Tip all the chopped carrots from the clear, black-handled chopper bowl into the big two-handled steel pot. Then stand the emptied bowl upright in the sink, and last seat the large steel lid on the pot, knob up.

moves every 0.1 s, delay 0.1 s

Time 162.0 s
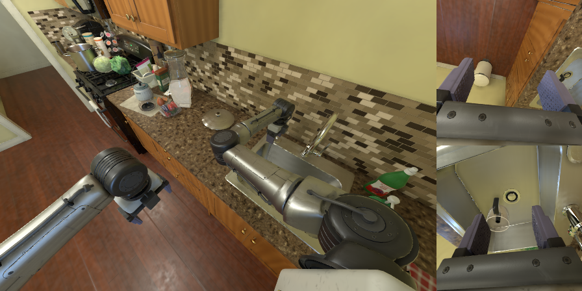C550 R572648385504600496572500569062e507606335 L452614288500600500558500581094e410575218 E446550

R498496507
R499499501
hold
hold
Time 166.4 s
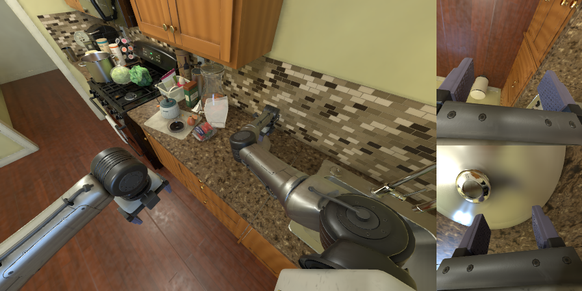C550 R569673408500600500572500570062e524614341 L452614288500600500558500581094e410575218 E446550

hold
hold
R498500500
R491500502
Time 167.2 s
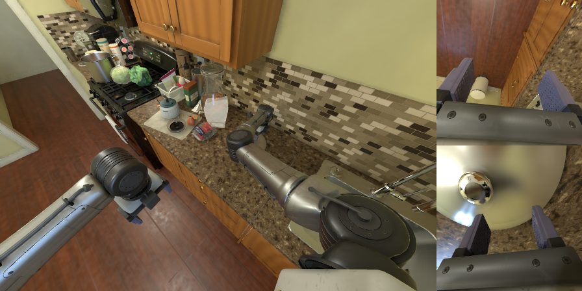C550 R560673410500600500572500570062e521612340 L452614288500600500558500581094e410575218 E446550

R467501506
R480505504
R490509502
R498512500
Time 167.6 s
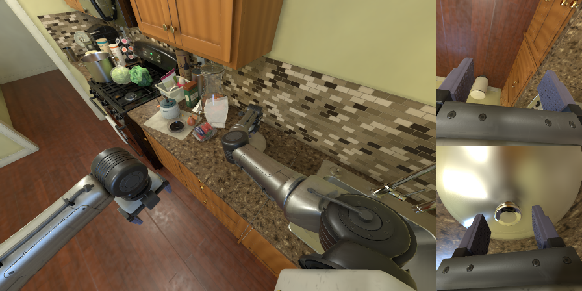C550 R548674413501600500571499570062e516612339 L452614288500600500558500581094e410576218 E446550

R500512500
R501511500
R500510500
R500506500
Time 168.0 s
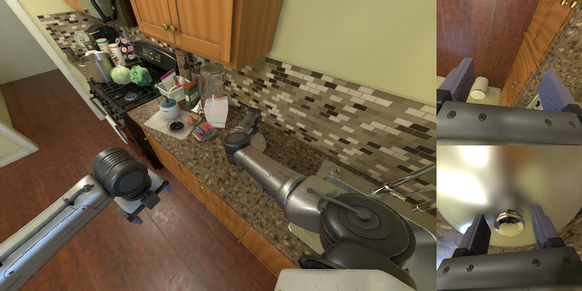C550 R548679413501600500572499570062e518614338 L452614288500600500558500581094e410576218 E446550

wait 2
R500500500500500500460
R500500500500500500460
R500500500500500500460
hold
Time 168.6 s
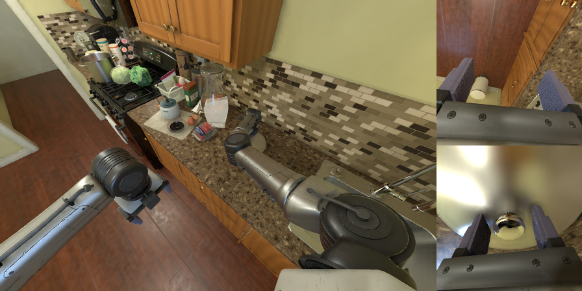C550 R548680413501600500572500570062e519615338 L452614288500600500558500581094e410576218 E446550

R500500500500500500460
R500500500500500500460
R500500500500500500490
R500500500500500500490
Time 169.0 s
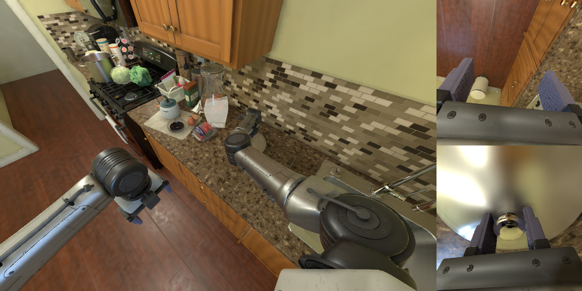C550 R548680413501600500572500570041e519615338 L452614288500600500558500581094e410576218 E446550

R500498500500500500490
R500491500
R500481500
R499467501
R499455501e484477502
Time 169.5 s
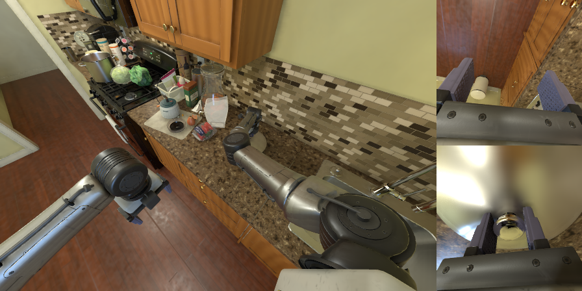C550 R548677412500600500572500570040e517613338 L452614288500600500558500581094e410576218 E446550

R498448499e482472502
R495447496500501500500e481473499
R486450490500503500500e476475493
R478455484500504500500e470478486
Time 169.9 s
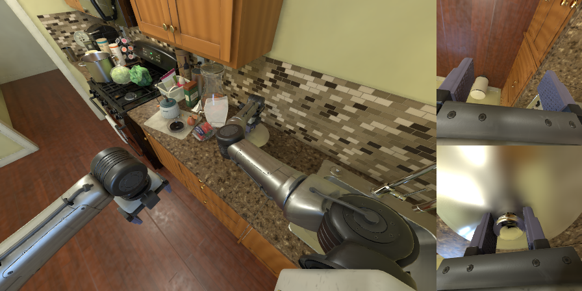C550 R547656412500600501572499569040e510603339 L452613288500600500558500581094e410575218 E446550

R470462478500505500500e466481481
R467466475500506500500e465483476
R465467474500507500500e466482474
R466465476499508500500e470480475
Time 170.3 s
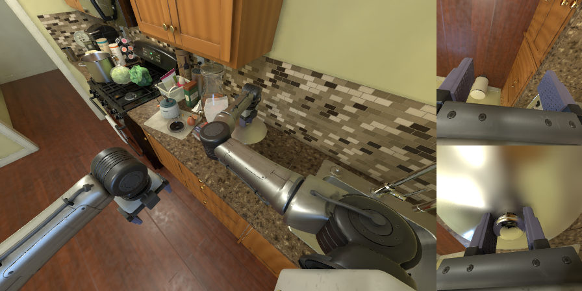C550 R536640403500600501577499564040e496595331 L452614288500600500558500581094e410575218 E446550

R467462479499508500500
R469459482500509500500
R472460485500509500500
R475462489500509500500
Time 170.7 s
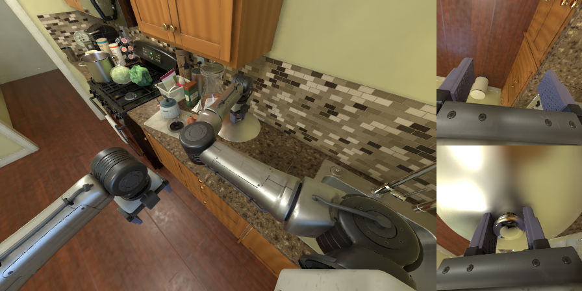C550 R522624394500600501584500554040e485586321 L452613288500600500558500581094e410575218 E446550

R482468493500507500500
R487477495500504500500
R494488498500502500500
hold
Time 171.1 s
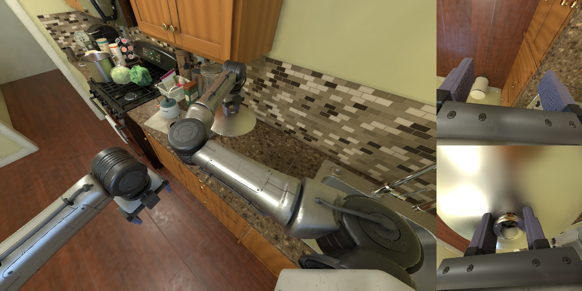C550 R514611390500600501589499545040e481579316 L452613288500600500558500581094e410575218 E446550

hold
hold
B501499500
B505499501
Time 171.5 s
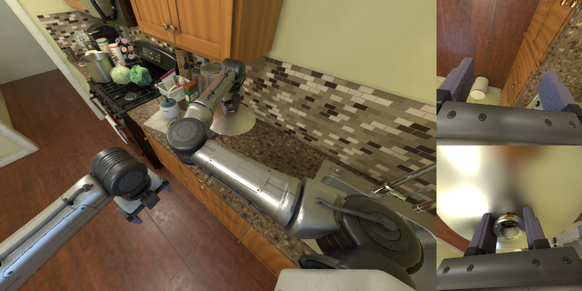C550 R513610390500600501589499545040e481579316 L452613288500600500558500581094e410575218 E446550

B509499502
R498498500 B513499503
B516498504
B520497505
